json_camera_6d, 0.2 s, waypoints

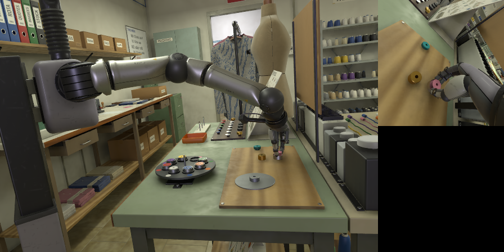R 281 80 862, 11 97 20, 52 -22 82, 19, tips 12 23 105, 20 55 106, 5 55 105, -8 36 47. Base. Camera 304, -11 -97 -20
{"arm": {"position": [0.281, 0.080, 0.862], "rotation": [-0.846, -0.012, 0.533, 0.522, -0.224, 0.823], "gripper": 0.019, "thumb": [0.012, 0.023, 0.105], "index": [0.020, 0.055, 0.106], "middle": [0.005, 0.055, 0.105], "ring": [-0.008, 0.036, 0.047]}, "base": [0.000, 0.000, 0.000]}

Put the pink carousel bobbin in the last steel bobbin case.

{"arm": {"position": [0.281, 0.080, 0.862], "rotation": [-0.846, -0.012, 0.533, 0.522, -0.224, 0.823], "gripper": 0.024, "thumb": [0.012, 0.021, 0.104], "index": [0.019, 0.058, 0.106], "middle": [0.005, 0.058, 0.105], "ring": [-0.008, 0.036, 0.047]}, "base": [0.000, 0.000, 0.000]}
